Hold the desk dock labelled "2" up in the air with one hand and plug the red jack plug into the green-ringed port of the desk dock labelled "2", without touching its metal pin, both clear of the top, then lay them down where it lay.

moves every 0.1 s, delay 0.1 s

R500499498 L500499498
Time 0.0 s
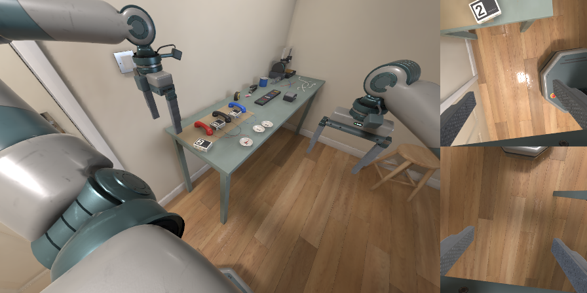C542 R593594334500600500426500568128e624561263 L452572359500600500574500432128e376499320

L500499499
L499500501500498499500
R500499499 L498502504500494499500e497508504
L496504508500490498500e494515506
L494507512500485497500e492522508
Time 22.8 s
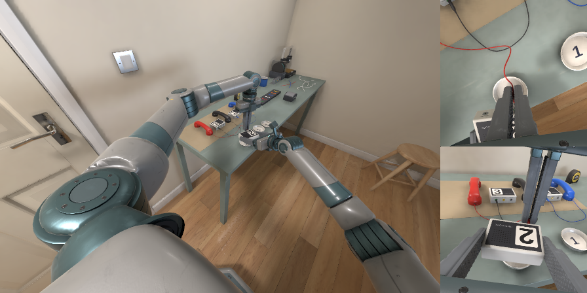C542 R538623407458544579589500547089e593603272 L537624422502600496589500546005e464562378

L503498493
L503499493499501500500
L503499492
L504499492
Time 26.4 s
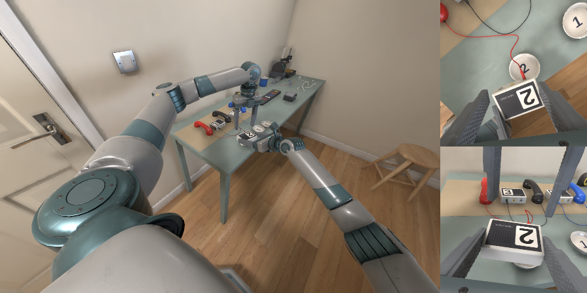C542 R534623402450544575583500555089e593605271 L530612408502600498596499528081e452557379

R470498465501475500500 L471500445500523501500
R470498463501474500500 L470500445500523501500
R469497462500474500500 L470501445500523501500
R470497462500474500500e494494507 L471501446500523501500
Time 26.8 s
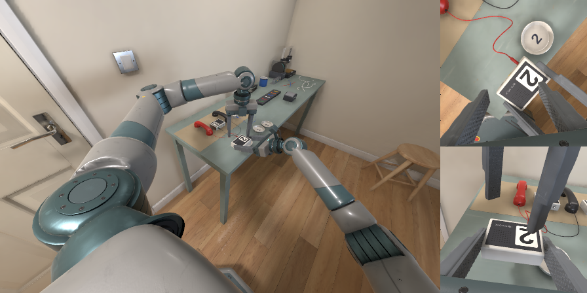C542 R525623392432544559566499576089e593605271 L521612391500600500600500503081e439558378

R470498462500474500500e493492509 L473501449500521500500
R472499463500475500500 L477501457500518500500e478498494
R474499465500476500500 L483501467500514500500
R478498470500480500500 L489500479
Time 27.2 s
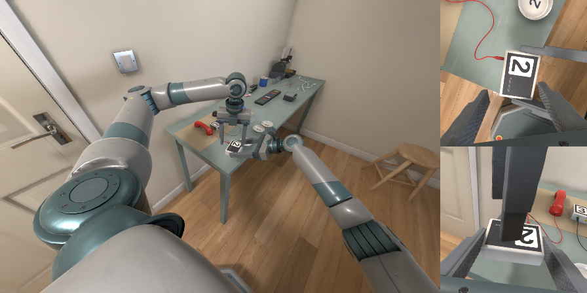C542 R515624381419544538542499591089e592604273 L512613377500600501598500481081e429559376

R483498475500484500500
R490498484
R494498491 L500499497
R497498496500498501500
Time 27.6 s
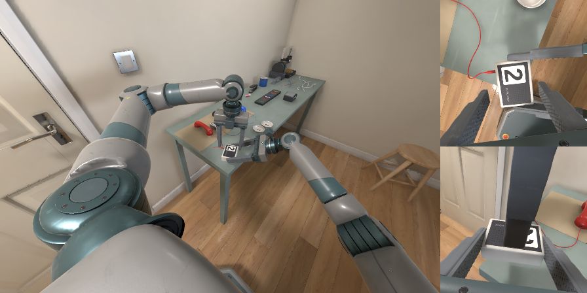C542 R510623374414544524527500596089e589603275 L510613373500600500597500475081e426558375

hold
R500499498
hold
L500504498500501500500
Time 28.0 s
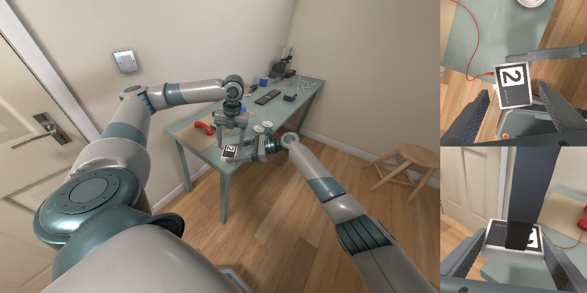C542 R510623374413544523525500597089e588603275 L510613373500600500597500475081e426558375

L500512496
L499519496
L499523496501501500500
L500523498501501500500
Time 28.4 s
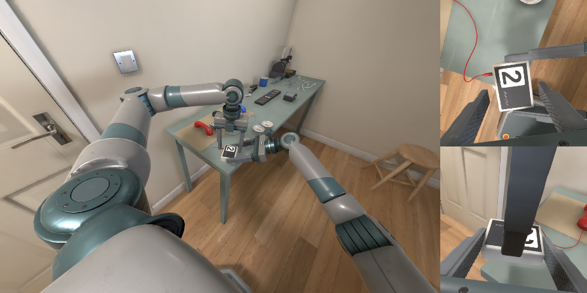C542 R510624374413544523526500597089e588603275 L510617372500600500597500475081e426560375

L500522498
L500517499
L500510498
hold
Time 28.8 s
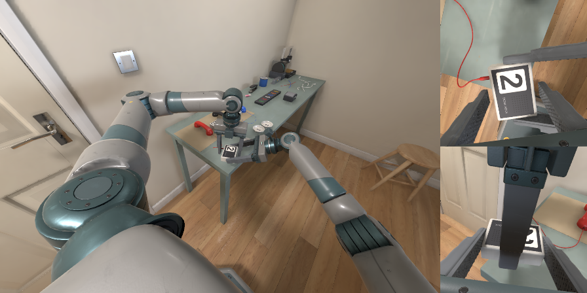C542 R510624374413544523526500597089e588603275 L510624372500600500597500474081e425563374

hold
L500499499500500500460
L500499499500500500460
L500499499500500500460
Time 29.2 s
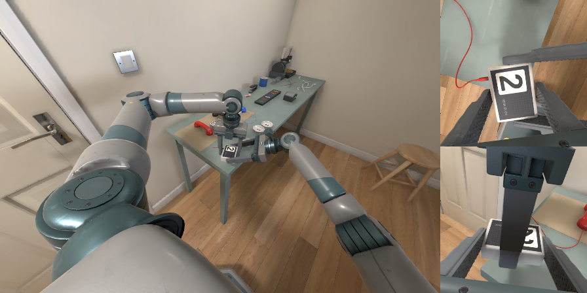C542 R510623374413544523526500597089e588603275 L510625372500600500597500474065e425563374

L500499499500500500490
R500498498500500500521 L500498499500500500490
L500498498500500500490
hold
hold
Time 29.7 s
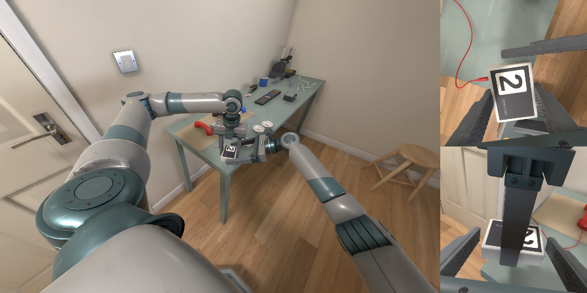C542 R510623373413544523526500597110e588603275 L510625372500600500597500474065e425563374

R505497497
R513492495
R525486492
R536480490
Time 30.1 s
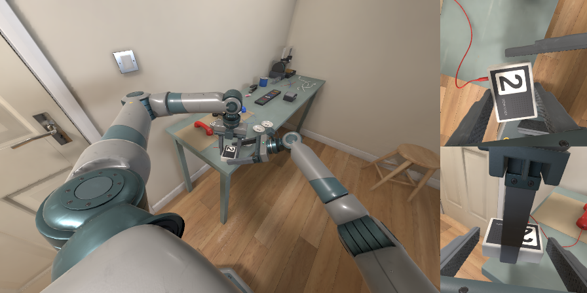C542 R512622373413544523526500597110e589602275 L510625372500600500597500474065e425563374

R544476488 L500499500500498500500
R547475486 L499499501500494500500
R544476487 L497499502500488500500
R536481489 L496499503501482500500
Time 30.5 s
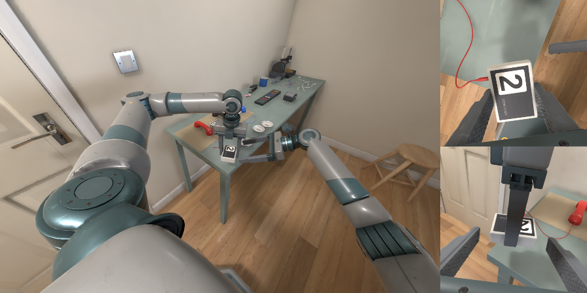C542 R525615369413544523526500597110e597600271 L510625372500600500597500477065e425563374

R525486492 L496500504501478500500
L496500505500476500500
R506495497 L495500506500475500500
L494500506500475500500
